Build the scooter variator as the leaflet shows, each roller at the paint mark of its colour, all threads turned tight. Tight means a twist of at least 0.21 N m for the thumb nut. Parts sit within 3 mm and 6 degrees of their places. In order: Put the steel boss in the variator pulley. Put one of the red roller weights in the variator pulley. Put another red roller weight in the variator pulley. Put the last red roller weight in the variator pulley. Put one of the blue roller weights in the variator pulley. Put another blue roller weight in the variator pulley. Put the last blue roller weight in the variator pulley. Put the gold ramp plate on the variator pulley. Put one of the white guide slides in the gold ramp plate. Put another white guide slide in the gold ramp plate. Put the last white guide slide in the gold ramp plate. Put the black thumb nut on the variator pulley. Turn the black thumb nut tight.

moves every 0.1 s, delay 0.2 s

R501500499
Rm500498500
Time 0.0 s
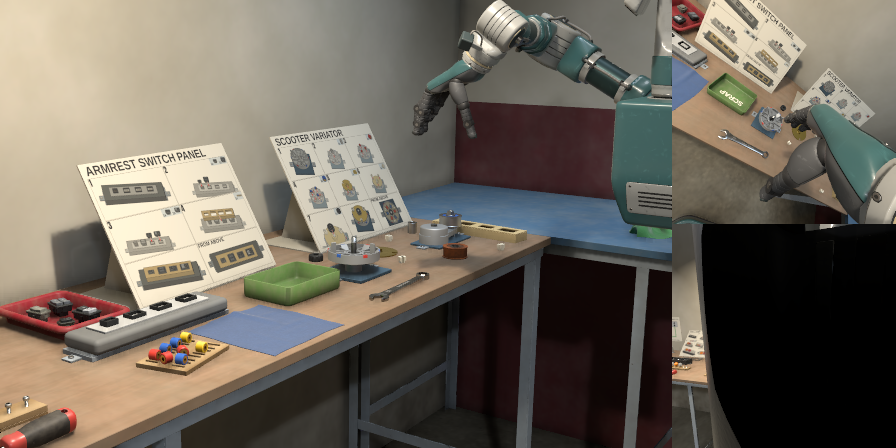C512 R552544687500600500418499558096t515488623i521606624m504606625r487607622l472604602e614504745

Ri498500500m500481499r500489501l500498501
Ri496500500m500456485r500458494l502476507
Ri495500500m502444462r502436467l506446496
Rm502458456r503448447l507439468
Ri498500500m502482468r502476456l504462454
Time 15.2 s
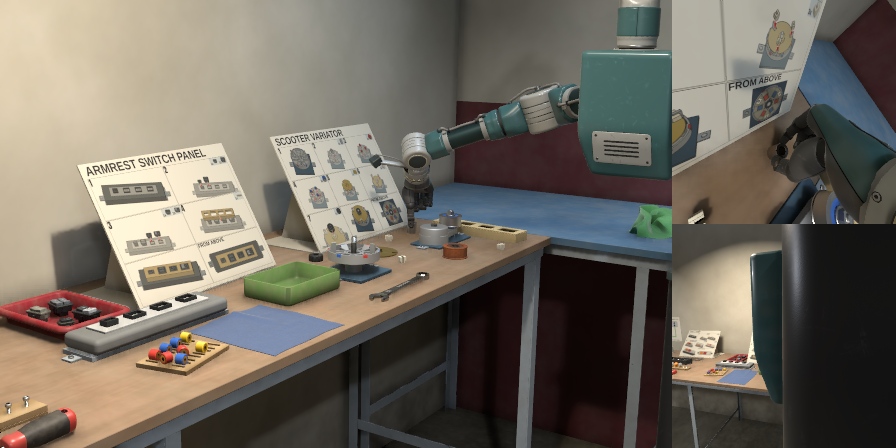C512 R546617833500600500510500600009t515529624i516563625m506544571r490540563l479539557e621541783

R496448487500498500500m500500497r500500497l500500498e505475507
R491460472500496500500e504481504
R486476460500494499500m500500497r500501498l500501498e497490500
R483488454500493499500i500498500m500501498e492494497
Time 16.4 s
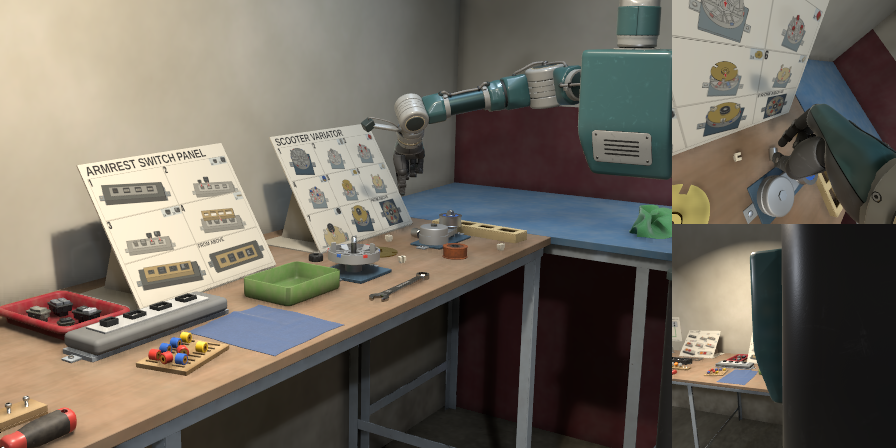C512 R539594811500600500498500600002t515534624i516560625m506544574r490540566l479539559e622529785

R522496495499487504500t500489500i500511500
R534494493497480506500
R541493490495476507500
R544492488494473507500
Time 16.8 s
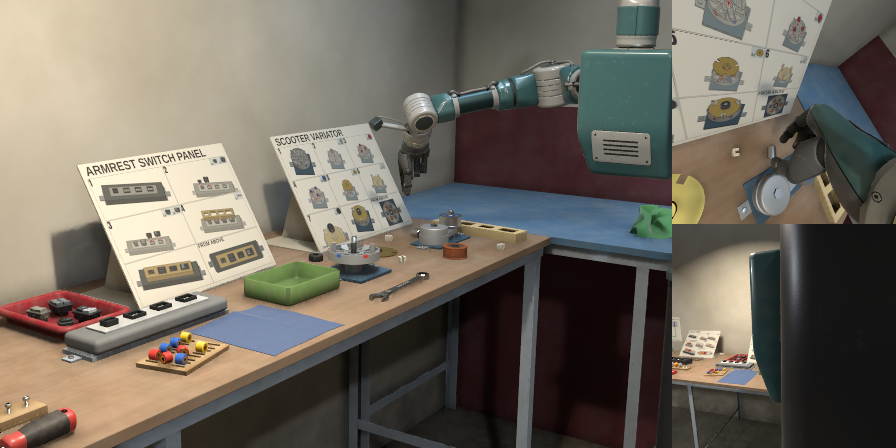C512 R543593810498600500489500599016t515525624i515569625m506544574r490540566l479539560e630529788

R543492488494472507500e572494503
R543491489493472507500
R543491489492472506500
R543492489491472505500
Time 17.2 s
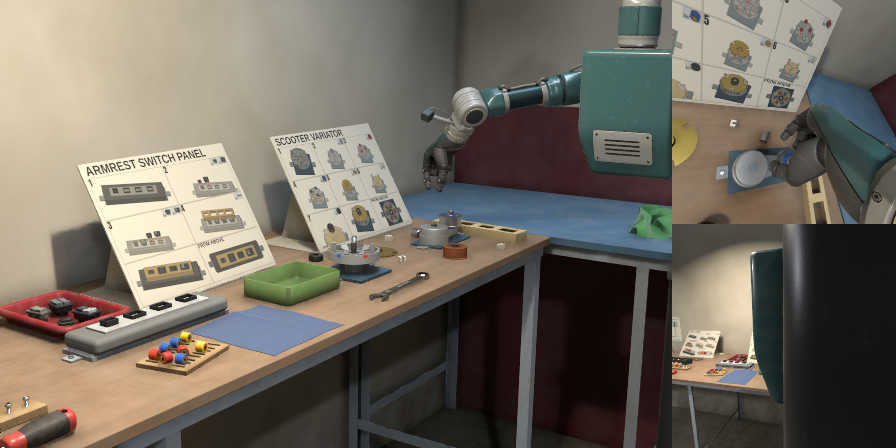C512 R562589806489599489449504586021t515522624i515572626m506544574r490540566l479539560e667526793

R542492489491472504500
R542491490491472504500
R541491491491472504500
R539491491491473503500
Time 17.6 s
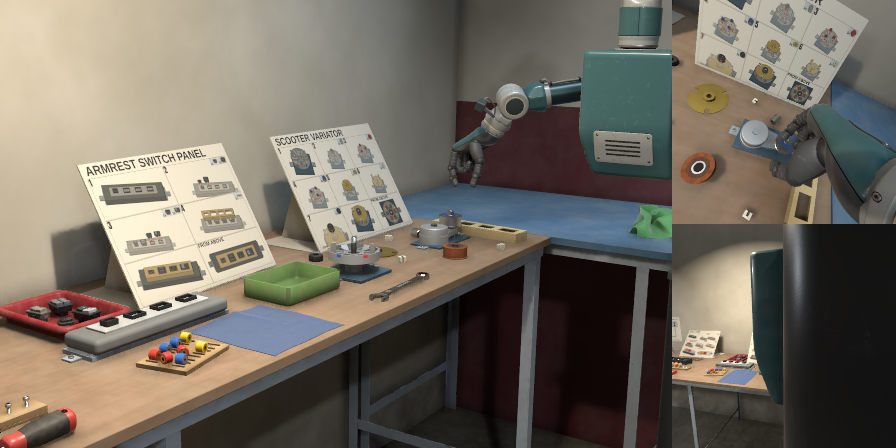C512 R580586802491596475419507558021t515522624i515572626m506544574r490540566l479539560e689526787

R535491492491475502500
R526493493493481501500
R517495495495488501500
R508497496497494500500
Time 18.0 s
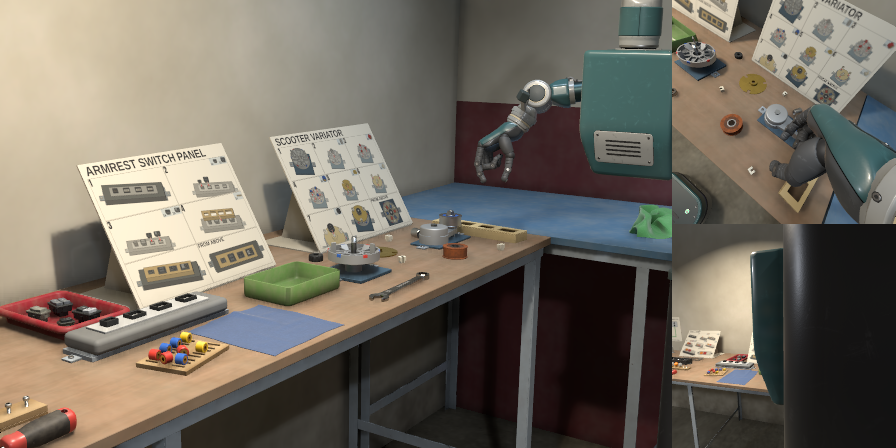C512 R596583799499593463404509525021t515522624i515572626m506544574r490540566l479539560e697526783

hold
hold
hold
hold
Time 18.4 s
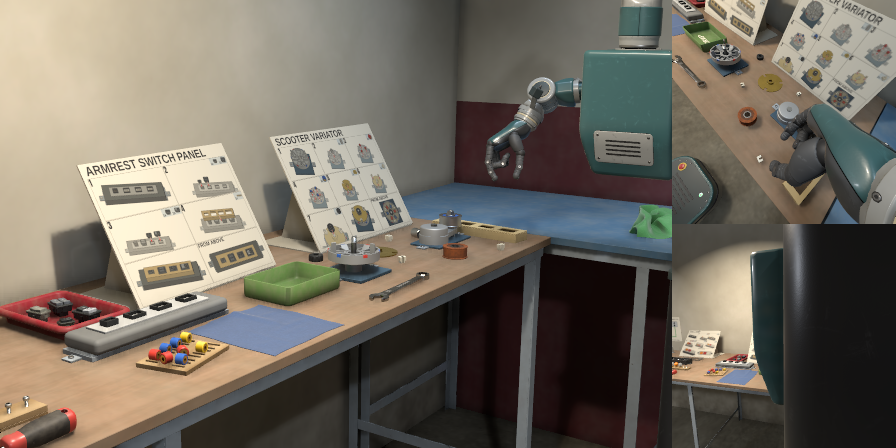C512 R600582798502591460402510517021t515522624i515572626m506544574r490540566l479539560e698526783

B501499502
B508494509
B518486522
B531478537
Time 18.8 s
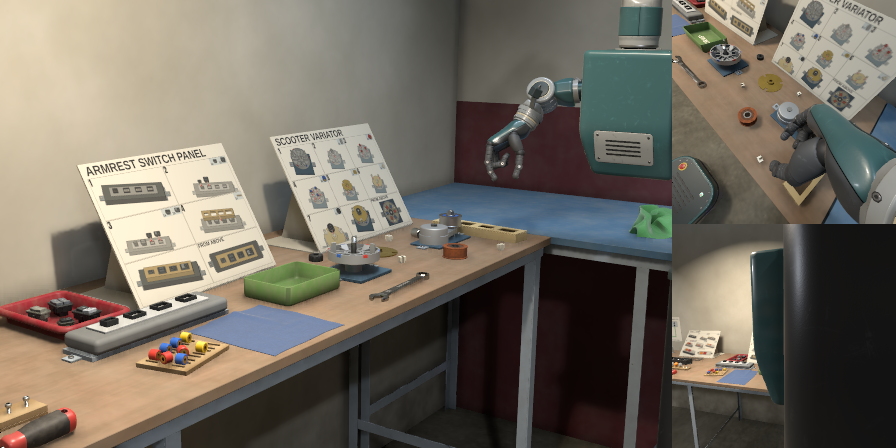C512 R598582798502592460402510516021t515522624i515572626m506544574r490540566l479539560e696526785

B541471549
B548466556
B551464560
B551464561
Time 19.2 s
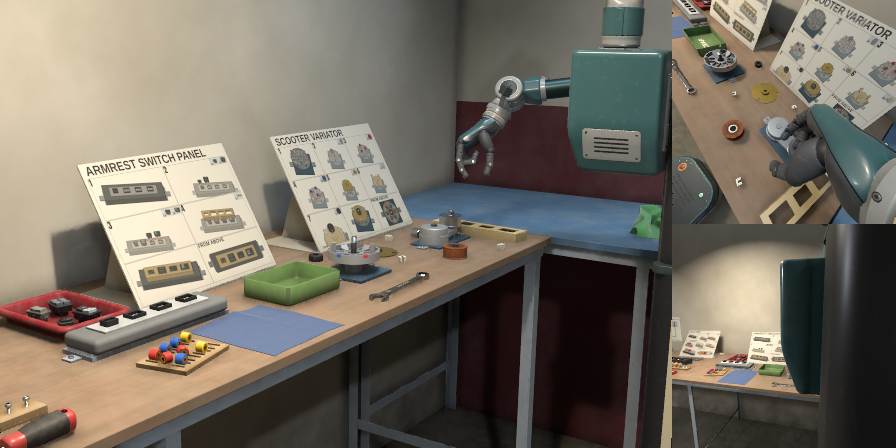C512 R575582809508591460401510504021t515522624i515572626m506544574r490540566l479539560e674526808

B548467558
B542471551
B533477540
B522484527
